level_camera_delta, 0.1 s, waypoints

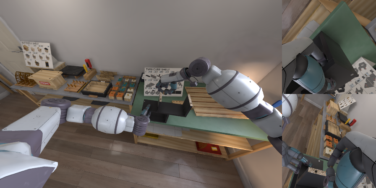R 152 437 454, -7 100 5, -89 -8 44, 0, tips 24 46 133, 28 69 135, 8 56 78. L 63 618 462, 40 0 92, 0 -100 0, 10, tips 21 -40 153, 30 -70 155, 5 -70 155. Base. Camera 757, 0 71 71, 100 0 0

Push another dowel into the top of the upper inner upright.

R487506490499501500500t501506497i501495497m500500501 L500499500500500500490t502484495i500511496m500505498 B500499500
